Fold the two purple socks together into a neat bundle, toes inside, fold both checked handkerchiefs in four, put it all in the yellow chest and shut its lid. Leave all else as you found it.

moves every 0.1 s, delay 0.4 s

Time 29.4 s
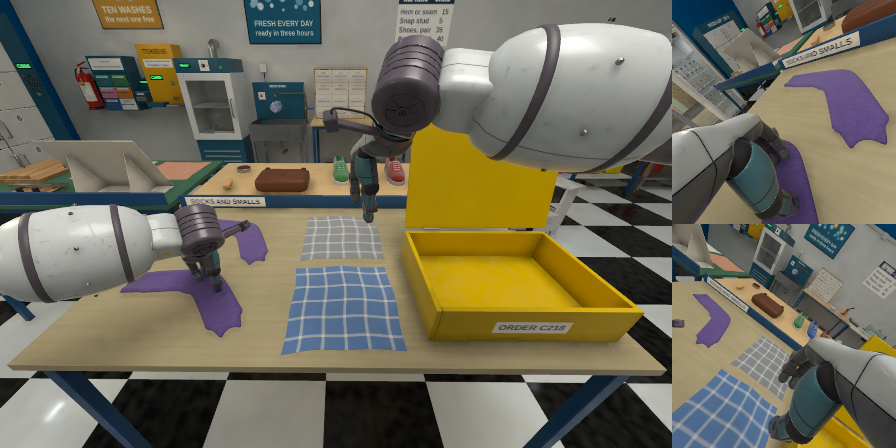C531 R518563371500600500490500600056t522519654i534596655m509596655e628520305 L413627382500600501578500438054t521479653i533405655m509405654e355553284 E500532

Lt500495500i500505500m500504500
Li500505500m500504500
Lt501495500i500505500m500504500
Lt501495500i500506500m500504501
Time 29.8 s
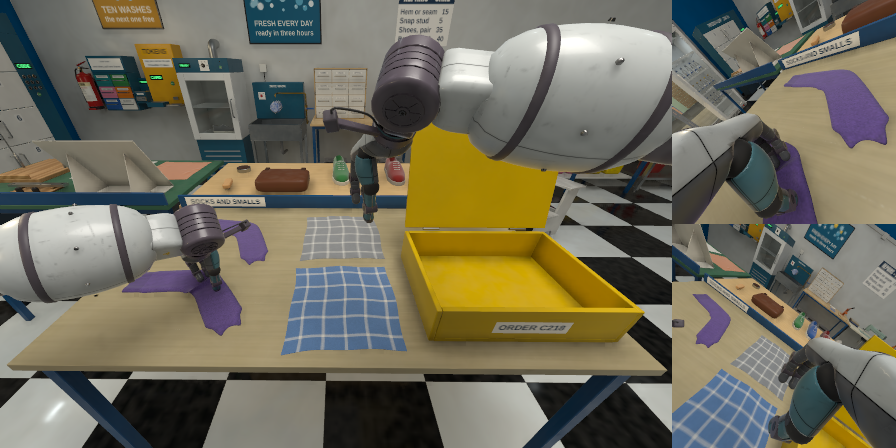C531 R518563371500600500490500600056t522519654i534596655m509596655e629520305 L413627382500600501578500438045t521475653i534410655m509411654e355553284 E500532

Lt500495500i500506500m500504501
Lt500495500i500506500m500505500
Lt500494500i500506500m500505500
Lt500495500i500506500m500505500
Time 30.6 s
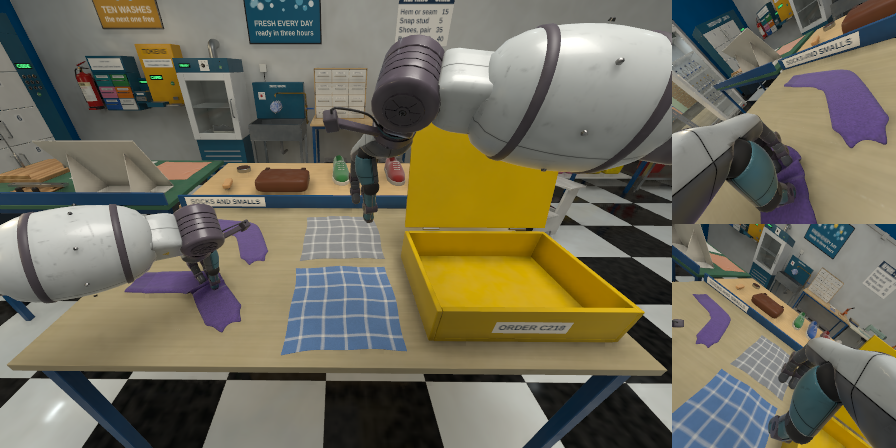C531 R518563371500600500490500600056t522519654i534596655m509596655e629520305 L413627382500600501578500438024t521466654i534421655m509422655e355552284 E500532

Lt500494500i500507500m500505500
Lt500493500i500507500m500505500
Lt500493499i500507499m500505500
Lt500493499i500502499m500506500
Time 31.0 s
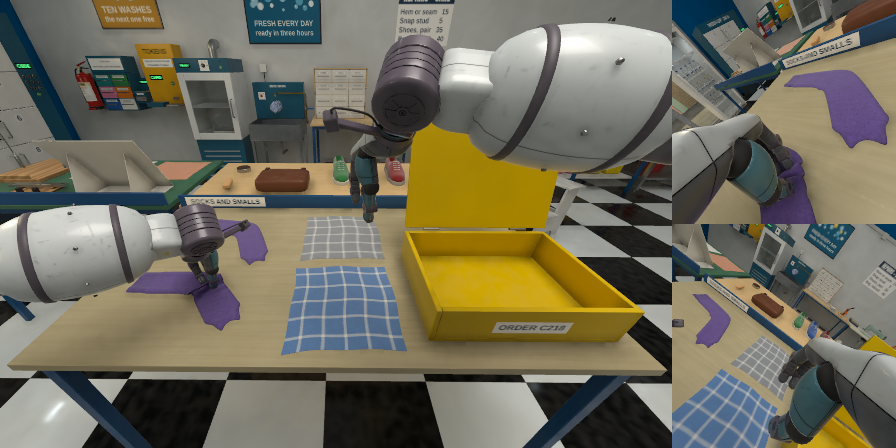C531 R518563371500600500490500600056t522519654i534596655m509596655e629520305 L413627382500600501578500438011t521459654i534428655m509428655e355552284 E500532

Lt500497499m500506500
Lt501491497i498506498m500503498
Lt502482494i497510497m499506496
Lt503474490i496513495m499510494
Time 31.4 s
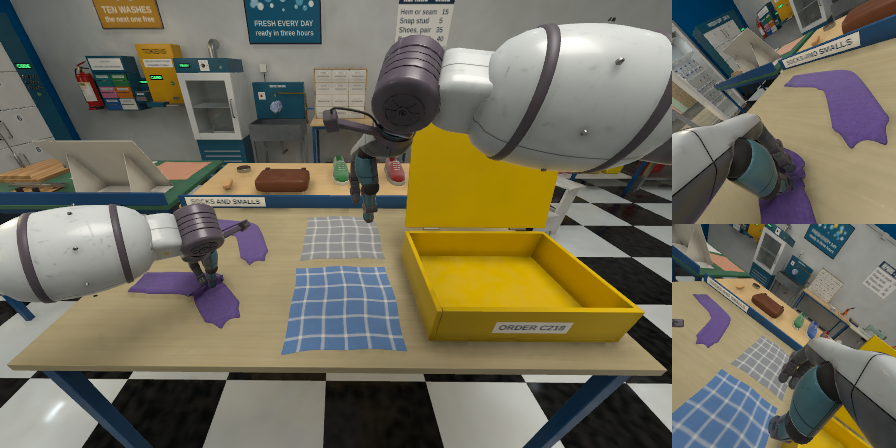C531 R518563371500600500490500600056t522519654i534596655m509596655e629520305 L413627382500600501578500438000t521454654i534436656m509434655e355552284 E500532

Lt503472490i496514495
hold
Lt503473490
Lm497511494
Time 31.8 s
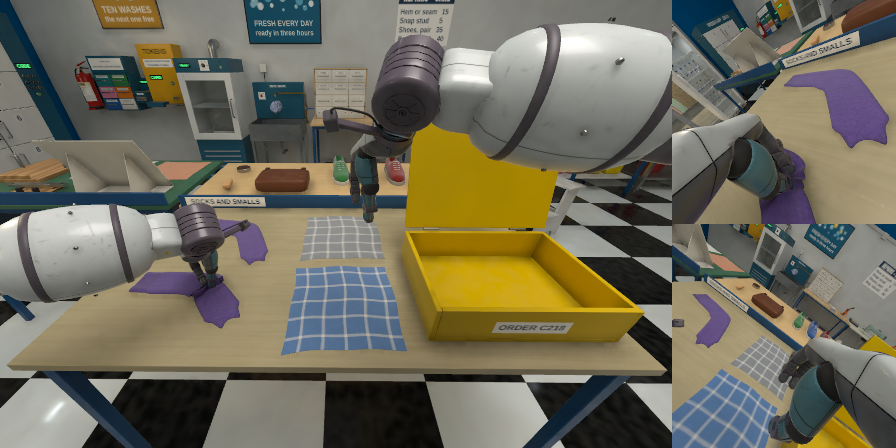C531 R518563371500600500490500600056t522519654i534596655m509596655e629520305 L413627382500600500578500437000t521453654i534437655m509436654e355552284 E500532

hold
hold
hold
L499497500
L499489500
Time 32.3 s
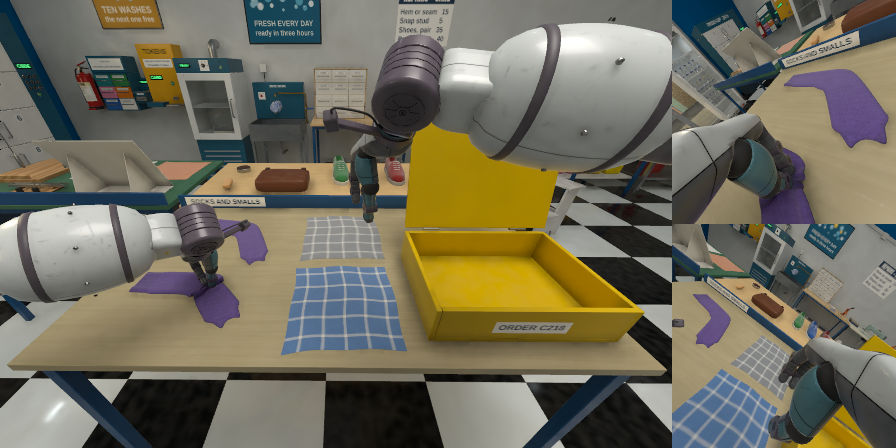C531 R518563371500600500490500600056t522519654i534596655m509596655e629520305 L413627382500600500578500437000t521453654i533438655m510436654e355552284 E500532

L499478501501501501500
L498469502501501502500e498487498
L494461504502501503500e498483498
L491457507503502504500e498482498
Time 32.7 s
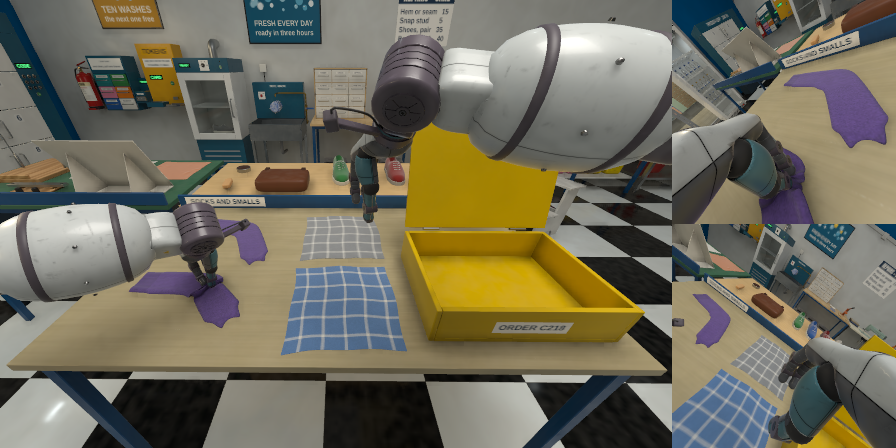C531 R518563371500600500490500600056t522519654i534596655m509596655e629520305 L413626382500600500578500437000t520452654i533438655m508436654e355552284 E500532

L489457509503502505500e498484498
L488455510503502505500e499484498
L487454512503502504500e498484496
L485456513503502504500e498484496
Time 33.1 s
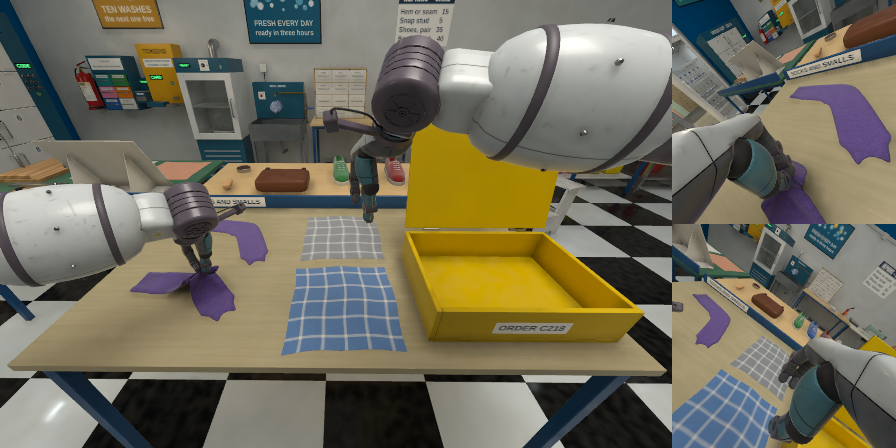C531 R518563371500600500490500600056t522519654i534596655m509596655e629520305 L411610383496600503577505436000t520452654i533438655m508436654e353545282 E500532

L481462516504502505500
L477469519504502505500
L475476521504502505500
L475484520503501505500
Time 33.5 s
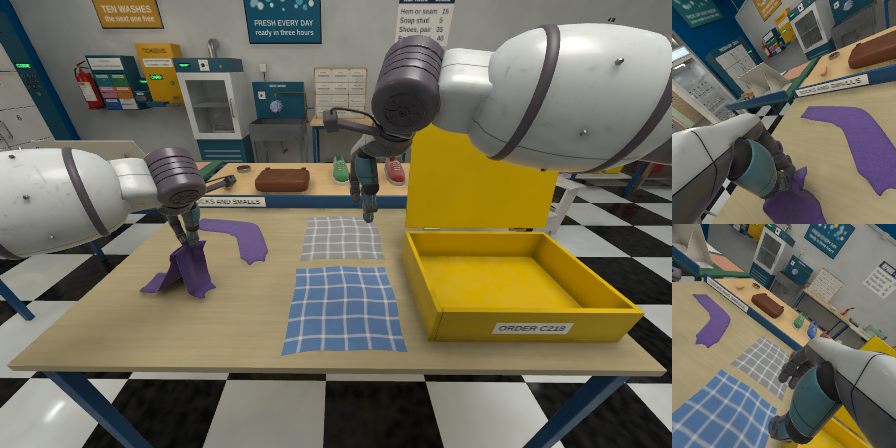C531 R518564371500600500490500600056t522519654i534596655m509596655e629520305 L405592389491599508574512434000t520452654i533438655m508436654e353540281 E500532

L479490517504502505500
L485492513504502504500
L492496507503501503500
L497499502
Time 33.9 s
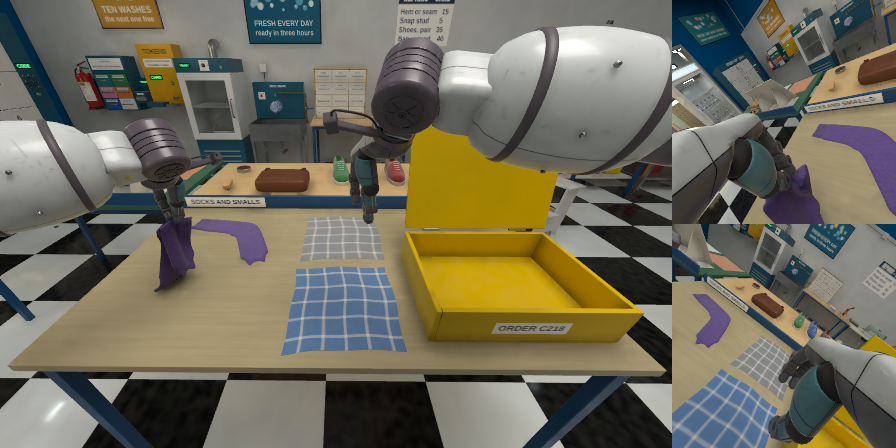C531 R518564371500600500490500600056t522519654i534596655m509596655e629520305 L396582396485598512571519433000t520452654i533438655m508436654e353537280 E500532

R500500500
hold
hold
hold
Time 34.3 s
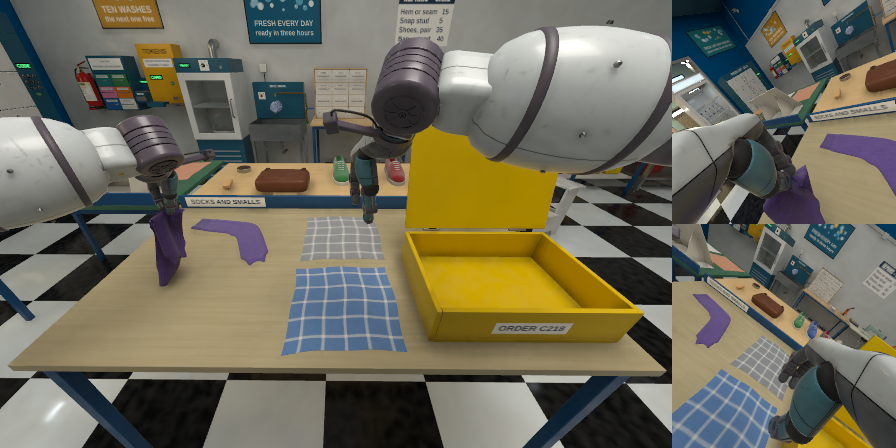C531 R518564371500600500490500600056t522519654i534596655m509596655e629520305 L391579400480597516569526432000t520452654i533438655m508436654e352537280 E500532

hold
hold
hold
hold
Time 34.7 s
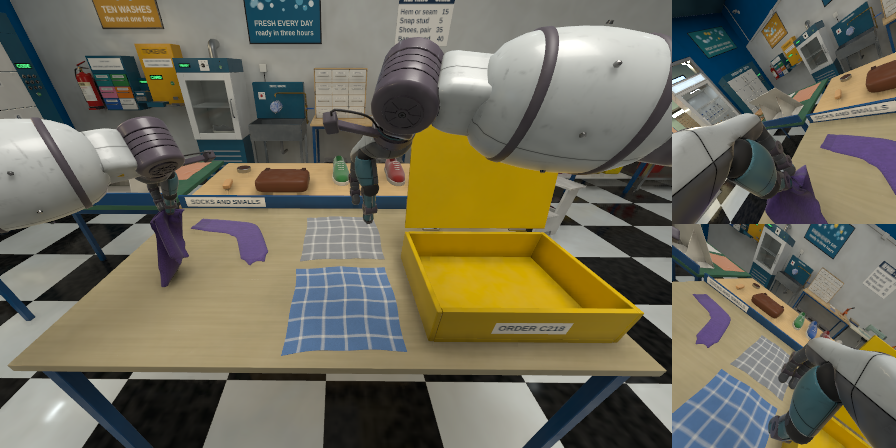C531 R518564371500600500490500600056t522519654i534596655m509596655e629520305 L390580400480597516569526433000t520452654i533438655m508436654e352537280 E500532

hold
hold
hold
hold
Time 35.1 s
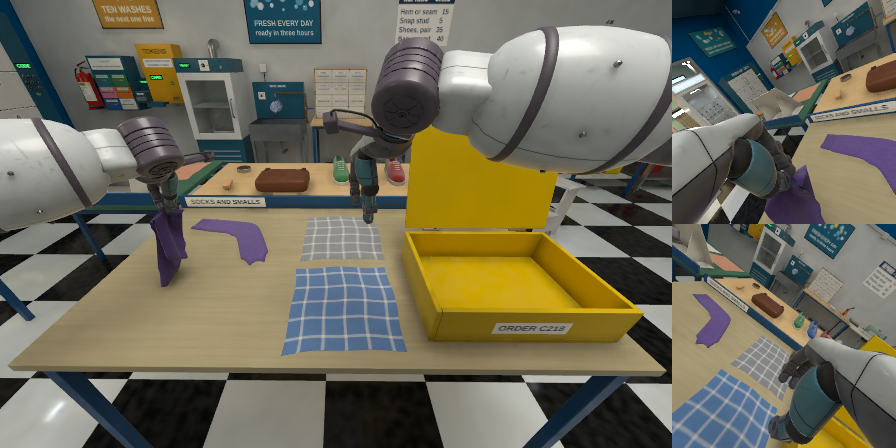C531 R518564371500600500490500600056t522519654i534596655m509596655e629520305 L390580400480597516569526433000t520452654i533438655m508436654e352537280 E500532

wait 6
L506507495
L512515490501500501500
L518522485
L521525483501500501500
L524526480501500501500
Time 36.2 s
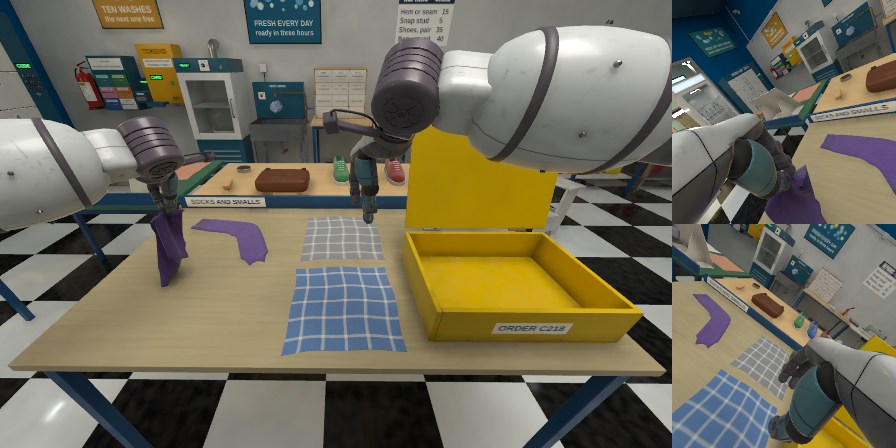C531 R518564371500600500490500600056t522519654i534596655m509596655e629520305 L391580400480597516569526433000t520452654i533438655m508436654e352537280 E500532

L525524479501500502500e502506504
L527522477e503504505
L528520477500500501500e505505507
L529517478501500501500
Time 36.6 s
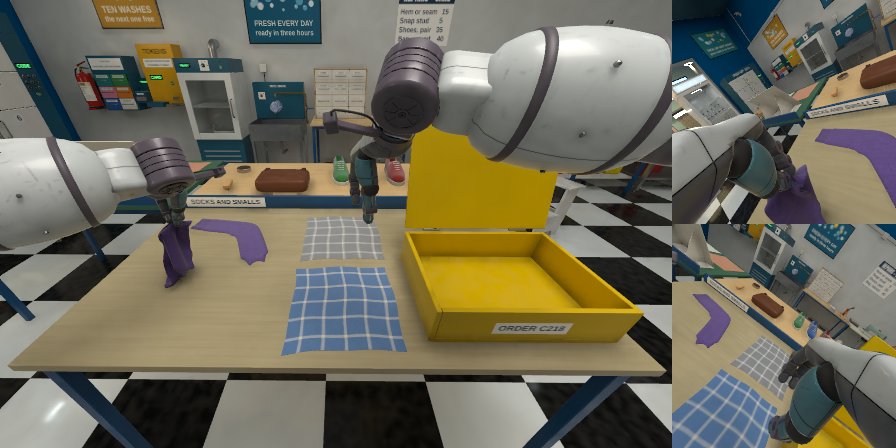C531 R518564371500600500490500600056t522519654i534596655m509596655e629520305 L397587395479596518569528433000t520452654i533438655m508436654e352540280 E500532

L528521476
L528520477501500501500
L527521478501500502500
L526523478
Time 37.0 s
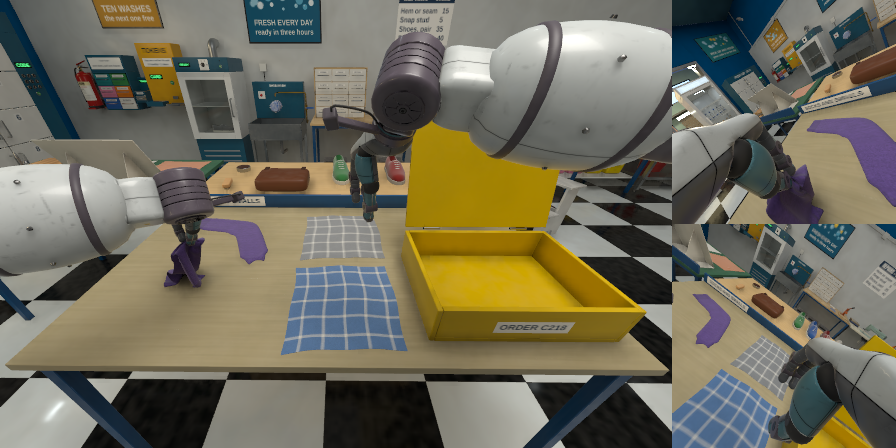C531 R518562371500600500490500600056t522520654i534596655m509596655e629519305 L408595386477595520568530433000t520452654i533438655m508436654e353541281 E500532

L526525479500500501500e512503515
L525526480e517493519
L524527481e519485521
L520527483e518485519
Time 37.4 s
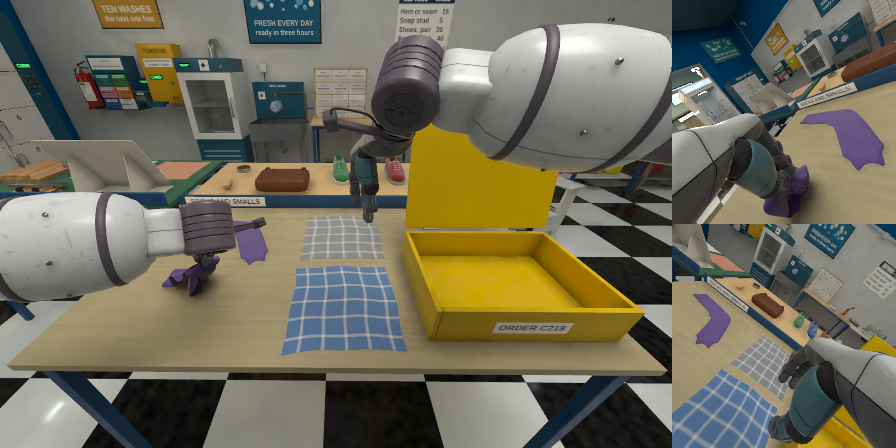C531 R518563371500600500490500600056t522519654i534596655m509596655e629520305 L420604376475594522567533434000t520452654i533438655m508436654e356546285 E500532

L516525486e518492517
L513520490e514493514
L509515493i497512495e513490512
L505508496t503484494i499504498m501503497e508493507
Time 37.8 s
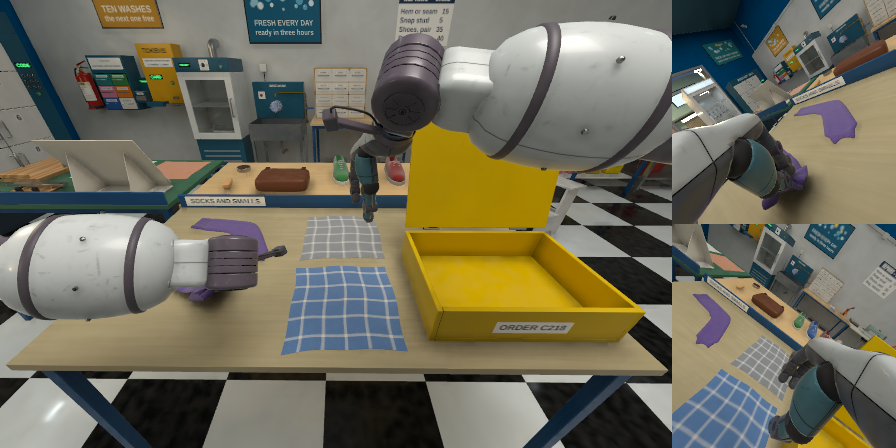C531 R518563371500600500490500600056t522519654i534596655m509596655e629519305 L430615368474594523567534434000t520452654i533438655m508436654e362544292 E500532

Lt502503498i500489501m501489500e504497503
Lt501516500i501480501m501484500
Lt501520501i500478500m500481501
Lt500515501i500486499m500488501
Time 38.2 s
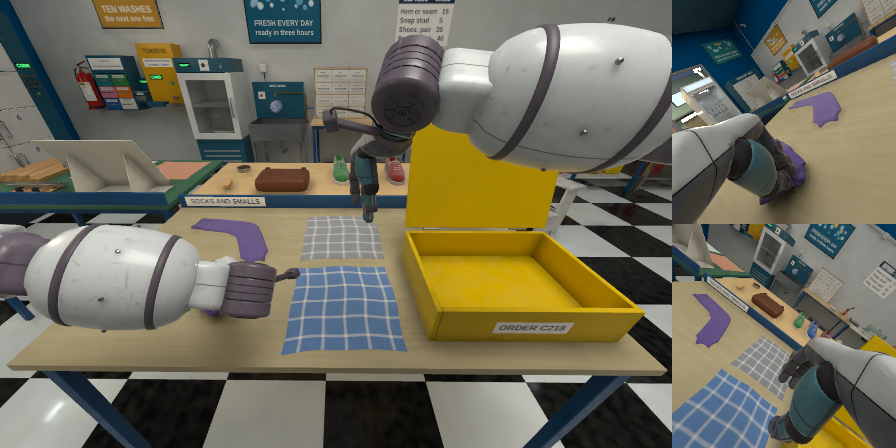C531 R518563371500600500490500600056t522519654i534596655m509596655e629520305 L436624363474594522567534434000t520452654i533439655m508436654e368540299 E500532

Lt500505500
Lm500499500
hold
hold
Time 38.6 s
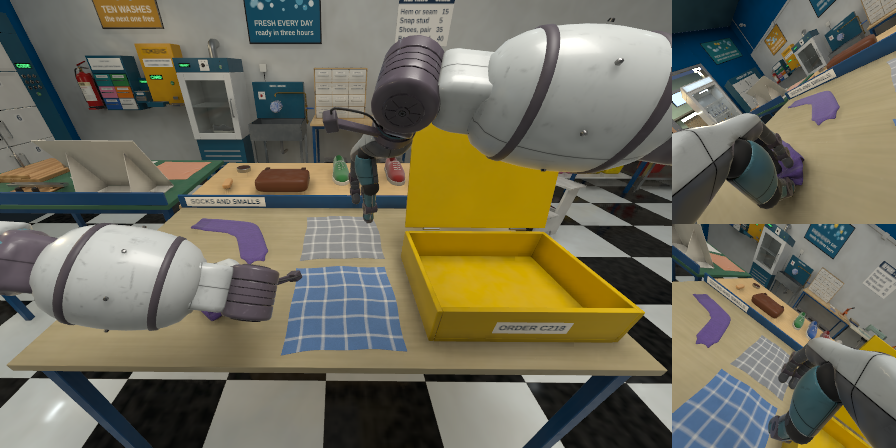C531 R518563371500600500490500600056t522519654i534596655m509596655e629520305 L436625363474594522567534434024t521464653i534420655m509420654e369540299 E500532

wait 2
L509499492
L519495484e515491512
L523481482e517475513
Re500500500 L519466489e516462509
L508463509498500500500e511459502
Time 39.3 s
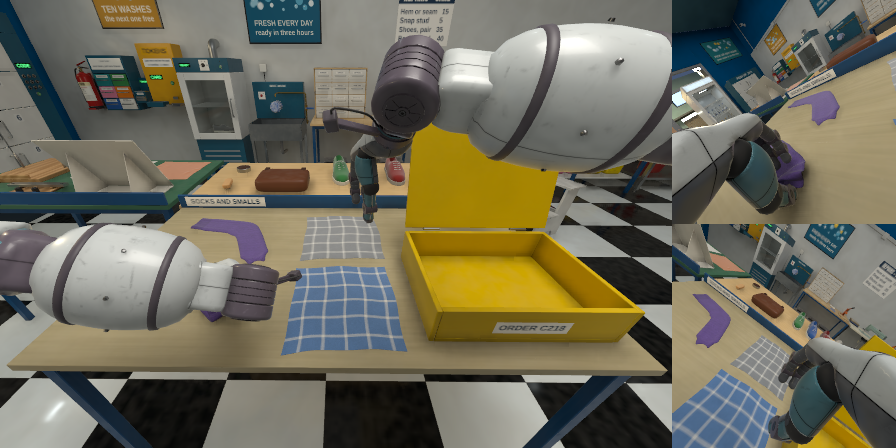C531 R518563371500600500490500600056t522519654i534596655m509596655e629520305 L436625363474594522567534434035t522470653i534415654m509414655e369540299 E500532

L497470532497501499500t500501500i500499500m500499500e502470496
L488484548496502497500t500505500i500495500m500495500e494485492
L485493555496502496500t500508500i500492500m500492500e494494494
L484499557496502496500t500509500i500491500m500491500e496500497
